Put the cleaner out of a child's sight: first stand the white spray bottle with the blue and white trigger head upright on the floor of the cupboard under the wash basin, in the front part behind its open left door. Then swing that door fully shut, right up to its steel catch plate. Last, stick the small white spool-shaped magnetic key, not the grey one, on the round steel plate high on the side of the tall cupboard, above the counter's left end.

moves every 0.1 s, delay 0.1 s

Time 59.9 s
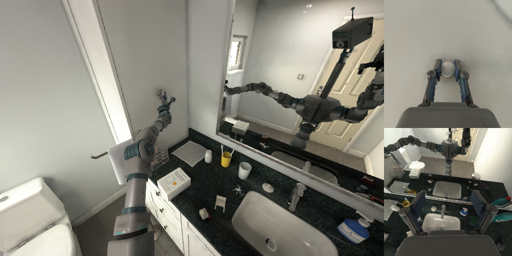C532 R630529324551542575584493447096e591575243 L446573469480452585560562550027e449592342 E543531

hold
hold
hold
L501497496500500500529
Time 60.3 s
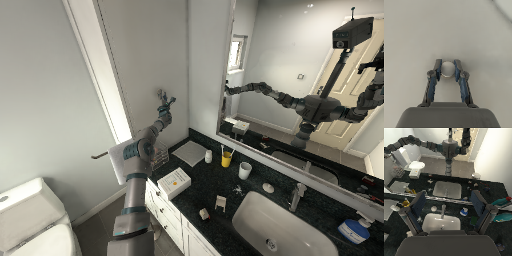C532 R630529324551542575584493447096e591575243 L447573468480451585560562550027e449592342 E543531

hold
L500497496
hold
L500498496
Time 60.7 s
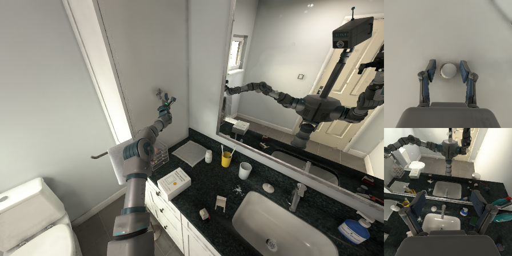C532 R630529324551542575584493447096e591575243 L447573468480451585560562550056e449592341 E543531

L503498494
L507498490
L512498485
L516499479
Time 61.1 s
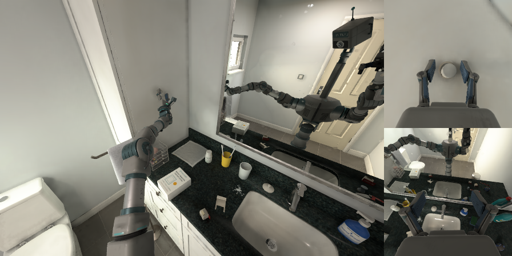C532 R630529324551542575584493447096e591575243 L449573466480452585560562550056e448588339 E543531

L518503472
L517508466
L515513461e478492489
L514515459501500500500e476497491
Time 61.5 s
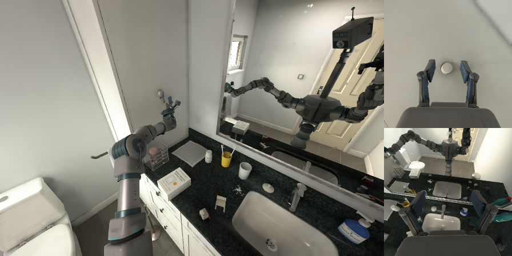C532 R630529324551542575584493447096e591575243 L456576455480452585560562550056e441581333 E543531

L512516461
L511514465
L509510474
L505506484
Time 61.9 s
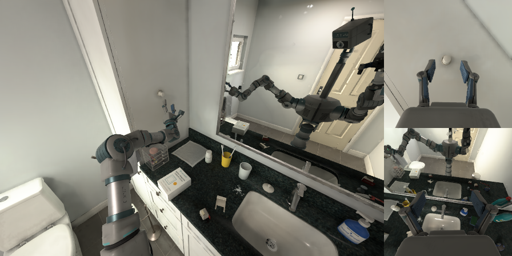C532 R630529324551542575584493447096e591575243 L462584440480451585561562550056e434579329 E543531

L502502492
hold
hold
hold
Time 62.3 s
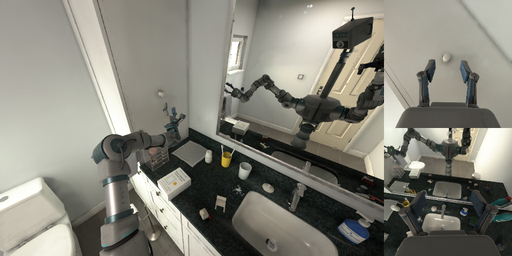C532 R630529324551542575584493447096e591575243 L463585437480451585560562550056e434579329 E543531

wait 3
L500497499
hold
L500498498
hold
hold
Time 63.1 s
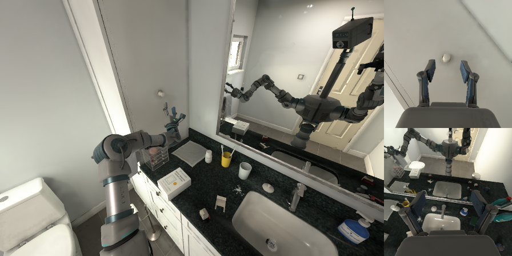C532 R630529324551542575584493447096e591575243 L463585437480451585560562550056e434579329 E543531

hold
hold
hold
hold
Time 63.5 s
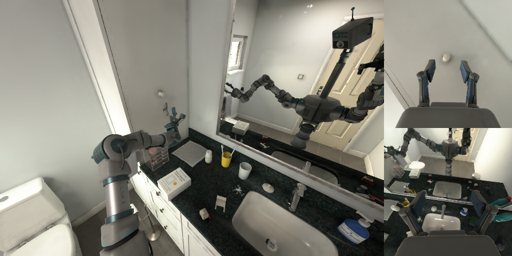C532 R630529324551542575584493447096e591575243 L463585437480451585560562550056e434579329 E543531

hold
hold
hold
hold
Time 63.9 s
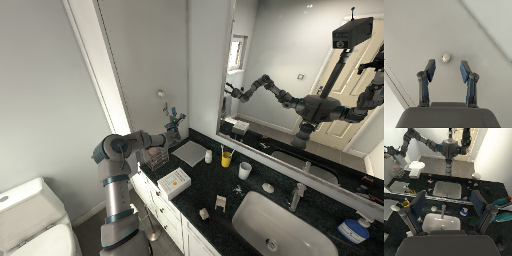C532 R630529324551542575584493447096e591575243 L463585437480451585560562550056e434579329 E543531

done
